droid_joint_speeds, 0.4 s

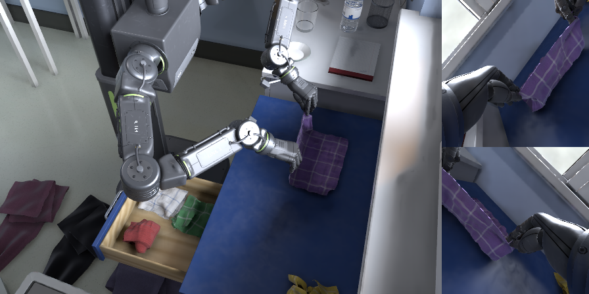R joints 60 67 -70 124 38 -51 56, 524 -208 218, 24 11 -96, 94 23 26, 0, tips 12 40 103, 22 40 105, 3 43 106, -10 38 102, -23 40 92. L joints 108 24 -124 117 31 -56 101, 524 7 218, 26 -5 -96, -90 36 -26, 0, tips 12 -38 105, 17 -44 106, 3 -40 106, -11 -38 103, -23 -40 91. Torso joints 566. Base. Camera 606 -992 1217, -23 60 -77, 95 32 -3

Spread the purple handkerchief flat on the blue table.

[-0.38, 0.15, -0.07, 0.29, -0.65, 0.01, 0.41, 1.00, 0.000, 0.000, 0.000, 0.000, 0.000, 0.000, 0.000, 0.000, 0.000, 0.000, 0.000, 0.000, 0.000, 0.000, 0.000, -0.27, 0.07, -0.08, 0.27, -0.49, -0.20, 0.24, 1.00, 0.000, 0.000, 0.000, 0.000, 0.000, 0.000, 0.000, 0.000, 0.000, 0.000, 0.000, 0.000, 0.000, 0.000, 0.000, 0.000, 0.000, 0.000, 0.000]
